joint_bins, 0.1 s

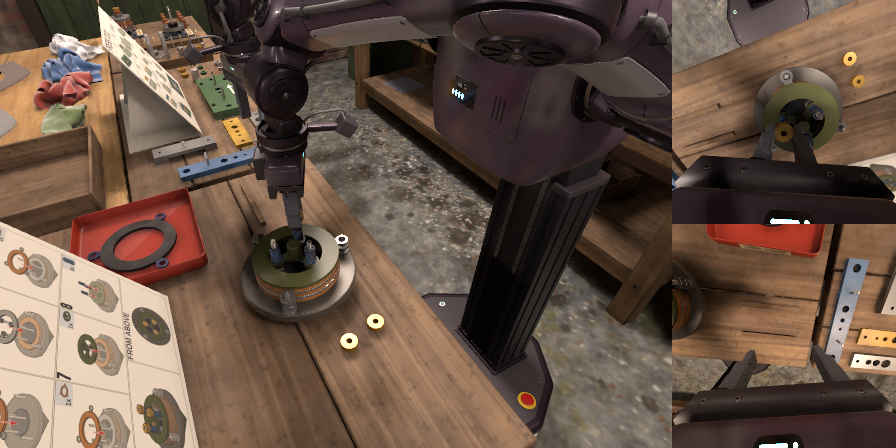R joints 147 60 -135 119 -84 25 -51, 408 -307 172, 0 1 -100, 18 -98 -1, 80. L joints 120 4 -109 95 -70 28 156, 435 -44 134, 0 0 -100, 41 91 0, 24. Torso joints 693. Base. Camera 574 424 537, -30 -68 -66, -90 44 -5

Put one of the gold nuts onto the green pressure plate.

128 128 128 128 128 128 128 186 127 128 128 128 128 127 128 0 128 128 128 128
